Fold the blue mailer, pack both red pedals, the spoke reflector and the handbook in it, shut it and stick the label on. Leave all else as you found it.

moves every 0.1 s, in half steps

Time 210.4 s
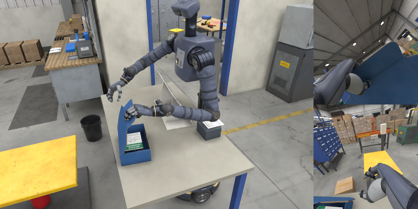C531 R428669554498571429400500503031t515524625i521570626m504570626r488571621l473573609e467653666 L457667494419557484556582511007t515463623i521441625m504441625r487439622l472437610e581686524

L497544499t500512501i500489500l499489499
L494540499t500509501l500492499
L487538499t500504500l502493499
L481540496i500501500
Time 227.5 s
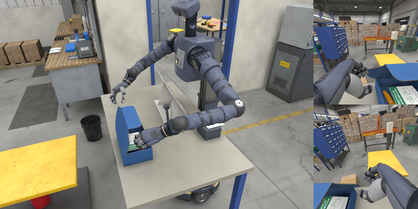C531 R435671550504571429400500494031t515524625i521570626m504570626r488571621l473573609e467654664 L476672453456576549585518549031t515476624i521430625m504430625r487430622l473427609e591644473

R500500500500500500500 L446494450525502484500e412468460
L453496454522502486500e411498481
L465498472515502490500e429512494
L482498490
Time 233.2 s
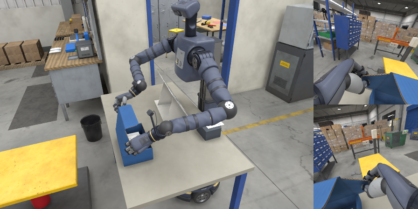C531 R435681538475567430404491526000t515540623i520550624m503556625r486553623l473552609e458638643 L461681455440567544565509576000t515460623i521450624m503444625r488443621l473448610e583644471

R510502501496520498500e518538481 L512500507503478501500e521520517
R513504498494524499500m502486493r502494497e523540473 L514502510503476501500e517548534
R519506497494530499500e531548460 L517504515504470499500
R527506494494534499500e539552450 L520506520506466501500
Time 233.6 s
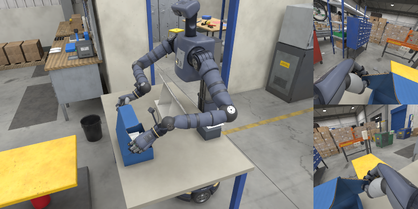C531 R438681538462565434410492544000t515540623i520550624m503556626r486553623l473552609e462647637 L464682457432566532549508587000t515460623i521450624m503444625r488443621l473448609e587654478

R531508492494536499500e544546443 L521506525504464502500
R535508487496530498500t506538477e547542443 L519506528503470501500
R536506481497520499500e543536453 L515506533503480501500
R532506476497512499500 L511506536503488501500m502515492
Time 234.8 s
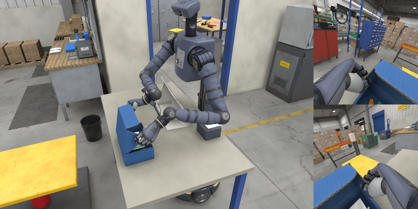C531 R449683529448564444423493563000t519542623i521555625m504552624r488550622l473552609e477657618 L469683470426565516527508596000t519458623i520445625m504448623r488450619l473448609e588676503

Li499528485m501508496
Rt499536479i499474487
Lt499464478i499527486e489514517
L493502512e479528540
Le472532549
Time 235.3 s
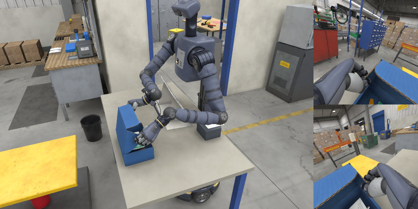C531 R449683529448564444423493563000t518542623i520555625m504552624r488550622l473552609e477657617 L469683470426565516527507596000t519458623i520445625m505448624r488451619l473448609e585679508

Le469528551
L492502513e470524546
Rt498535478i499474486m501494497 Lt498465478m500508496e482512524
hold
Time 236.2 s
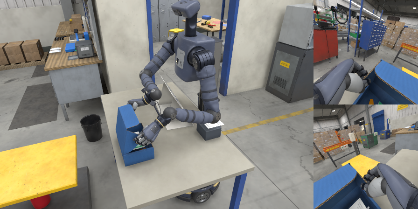C531 R449684529448565444423494564000t518542623i521555625m504552624r488550622l473552609e477657617 L469683470426565516527507596000t518458623i520445625m504448623r488451619l473448609e580684517

Re478470493
Re480470494 Lt497465478i499527486
hold
Rt496535479
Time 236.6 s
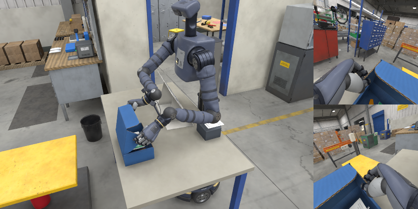C531 R449684529448564444423493564000t518542623i521555625m504552624r488550622l473552609e474652616 L469683470426565516527507596000t518458623i520445625m504448623r488451619l473448609e580684518

hold
hold
R515500483499488498500t496519491i499486494m500497499e504508502 L501502528t497481491i500514494m500504498
R524498475499480498500t501500500i500499500m500499500e510520505 L507502541502512499500t501500500i500501500m500501500
R528498470500474500500t500498500i500501500m500501500r500502500l500502500e514524510 L505500547502520499500t500502500i500499500m500499500r500498500l500498500
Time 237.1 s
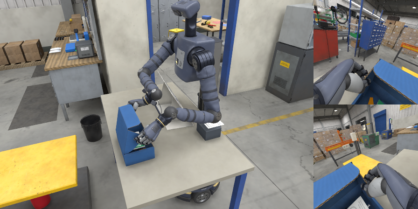C531 R451684527451565442420493560001t518541623i519559626m504554625r488550622l473552609e475654617 L470684473426565517528507596000t519459623i521441626m504447624r488451619l473448609e582685519

R525498472500472500500t500497500i501499499m500502499r500503500l500503500e510520515 L498500544500528500500t499503500i499501499m500498499r500497500l500497500
R520498480500470500500t498498499i501498498m500504499r500505500l500505500 L497500533500532500500t498502499i500502498m500496499r500495500l500495500
R518500488501468502500t497494499i501499498m500509500r500512500l499510500 L503502522499532498500t497506500i501502498m500491501r500490501l499490500
R514506517503468501500t497484500i501508498m500516501r500521500l499516500e485514558 L518508498496532498500t496515500i501495497m500484502r500485502l499482500
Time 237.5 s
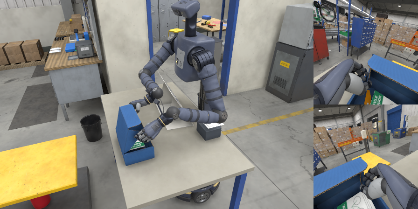C531 R455684523461565435411493546009t518536623i520564626m504556624r488554622l473556609e475656620 L471684479430566528543508590012t519465624i520433627m504444623r488447619l473444609e589680512

R507512548506470498500t498477501i501522498m500521501r500523500l499522501e484520582 L532514472494532494500t497524501i501482498m500478502r499476502l500476500
R503516563507472500500t498479501i501527498m500518501l500520501e475508590 L539514458494530494500t498521501i501476498m500482501r500480502l500481500
R502514561507472500500i501523498m500514500r500513500l501513500 L539512453494528494500i501480498m500486500r500486501l501488500
R497512554510472501500i501510499m500508500r500508500l501508499 L531510456492528495500t500505500i501491499r500491500l501494500e530418425
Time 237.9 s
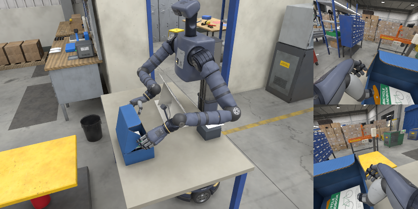C531 R458687535477569431403491523059t515511624i521591623m504580625r488580622l472582610e470658638 L479687472441570541564509576059t515489625i521411624m504420625r488421622l472418610e600664494

R490506547510470505500i500496502l500505499 L520504458489530498500i500502501l500495499e513426436
R485500539511468510500i499491502 L511500459486532500500i500506502
R482496535512468511500 L505496461484532501500i500506502
R480494532512468511500 L502494463482532502500i500503501
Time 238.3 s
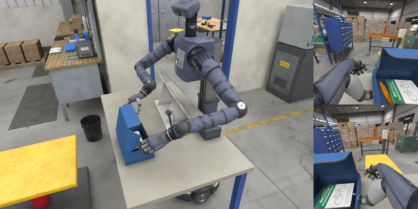C531 R456687543488574434401484499061t515509624i521586625m504584625r488585622l472587609e464652653 L483688463452575546580515558061t515491624i521414625m504416625r488415621l473413609e600651482

R480496532512468511500e475450552 L503494465482532502500
R479496530512468511500i500499500 L504494466482532502500
R480494532512468511500 L503494465482532502500
R480494532512468511500 L503496465482532502500
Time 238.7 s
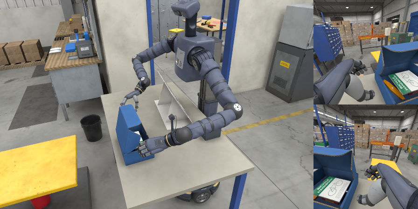C531 R452686550497579439406477474060t515509624i521585625m504584625r488585622l472587609e460642664 L484687455461580546591523535060t515491624i521415626m504416625r488415621l472413609e593652479

R479494530513468513500 L501494466482532502500
R478494521513468513500 L496492472482532502500
R477490508512468511500e482438509 L487490480481532500500
R474482479512468511500 L468482502483532499500
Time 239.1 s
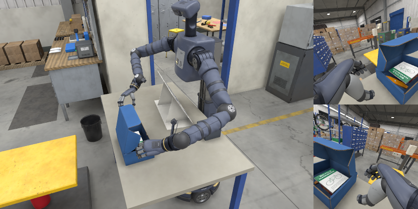C531 R448685555503585447418472450060t515509624i521585625m504584625r488585622l472587609e457630670 L483685449471585544596528509060t515491624i521415626m504416625r488415621l472413609e583651475

R470472450512468511500 L447474521484530501500
R468470433514468510500 L434472531484530501500
R466468426514470510500 L429470537482530502500
R467466424512470511500 L426466541482530502500
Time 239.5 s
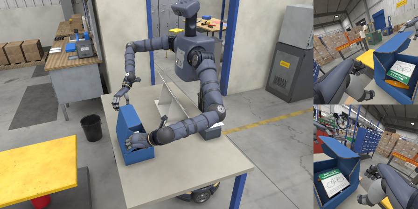C531 R441680542508590457434472430060t515509624i521585625m504584625r488585622l472587609e452614655 L470679455480590538595528483060t515491624i521415626m504416625r488415621l472413609e568649471

R469466430510472512500 L432468539485528503500
R480476458505482508500 L459478525491518501500
R494490487502494503500 L487492509
R501498502
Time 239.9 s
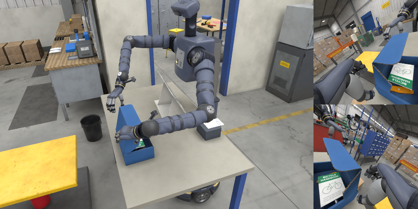C531 R436675533508592463447472420060t515509624i521585625m504584625r488585622l472587609e452601642 L461675460485593534591526468060t515491624i521415626m504416625r488415621l472413609e557648471

L502498503499500503500
hold
hold
hold
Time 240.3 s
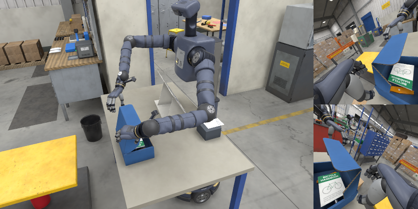C531 R437675533508592462446472420060t515509624i521585625m504584625r488585622l472587609e452601642 L461675460484593534591527468060t515491624i521415626m504416625r488415621l472413609e558648471

L500500500
R506500494 L500500514
R515500479500498500500 L497498540502498499500
R522500471 L498500552
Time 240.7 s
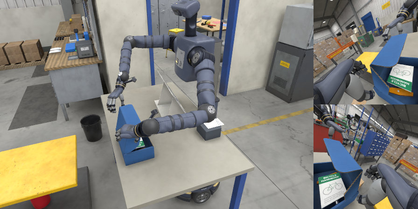C531 R438675531508592462447472420060t515509624i521585625m504584625r488585622l472587609e452601640 L461675464484593534591527469060t515491624i521415626m504416625r488415621l472413609e559649472

R523500473500498500500e505496471 L500502543
R521502477e505496478 L503502534
R519504478e504506481 L502502529e516500499
R520506480e502514482 L501506528
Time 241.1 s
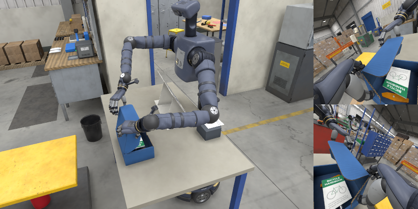C531 R442676526508592463447472420061t515509624i521585625m504584625r488585622l472587609e453601635 L461676472484593534591527469061t514491624i521415626m504416625r488415621l472413609e563650472

R522510483e502518484 L506510527
R520510490e501514494 L507510522
Re500510500
L501500504t502498500
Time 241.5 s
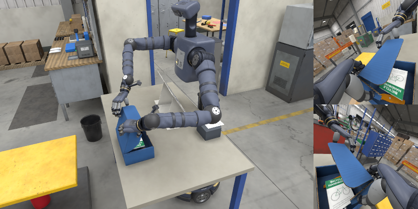C531 R446677523508592463448472420061t514509624i521585625m504584625r488585622l472587609e453604633 L462677476484593534591527469061t514492624i521415626m504416625r488415621l472413609e565651472

Rt502501500
hold
Lt503498500
R506506501t502501500 L507506503
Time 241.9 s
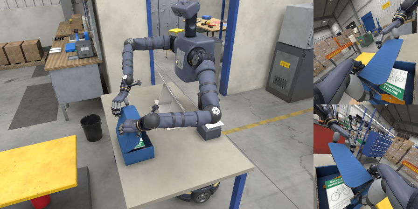C531 R446677523508592463448472420061t514509624i521585625m504584625r488585622l472587609e453604633 L462677476484592535591527469061t514492624i521415626m504416625r488415621l472413609e565651472

R515516505 L513516506t503498500
R523524509t502501500 L520524509t503498500
R524528508t502501500 L523528509
R523532509 L522532507
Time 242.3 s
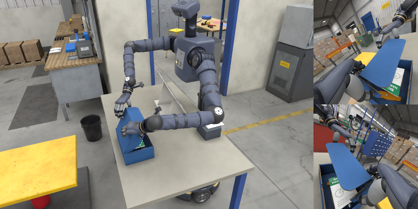C531 R450682524508592463448472420060t515509624i521585625m504584625r488585622l472587609e453610635 L466682477484592535591527469060t515491624i521415626m504416625r488415621l472413609e570652473

R520534509 L520534506
R514534507 L517534503t501498500
R513536508 L514534503
R510534508 L510532501
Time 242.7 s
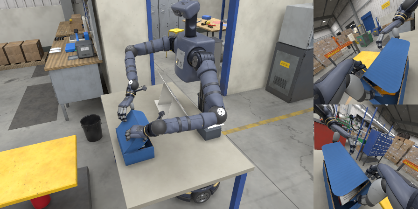C531 R453689526508592462447472420062t516509624i521586625m504584625r488585622l472587609e453618637 L470689478484592535591527469061t516491624i521415626m504416625r488415621l472413609e573654475

R507530507 L509528499t500498500
R503522505i500497501 L506520498i499502500
Ri500496501
Rt500502501
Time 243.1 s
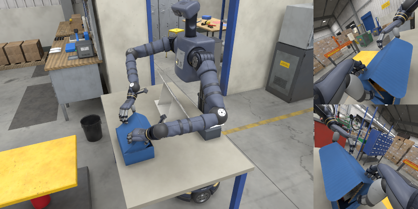C531 R454693527508592462448472420062t516509624i521587626m504585625r488585622l472587609e453623638 L471693478484592535591527469061t515491624i521414626m504416625r488415621l472413609e574656476

Ri500496500 Lt500498501
R500504500i500496500 Li500503500
Rt500507500i500497500m500499500r500496500l500496500
Rt500508499m500498500 L498502501
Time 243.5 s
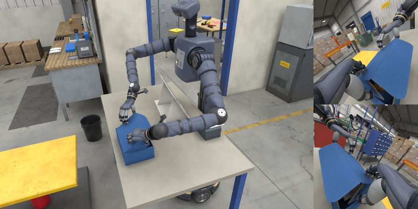C531 R454693527508592462447472420061t515509625i521586626m504585625r488584622l472586609e453623638 L471693478484592535591527469061t515491625i521416625m504416625r488415621l472413609e574656476

Lt501494500i500503500m500502500r500505500l500506500
Ri499495500m500498500r500497500l500498500 L497502499
Rt502505500m500497500r500497500l500497500 Lt501494499
Rm500496500 Lt501494499i500504500m500502500r500503500l500502500
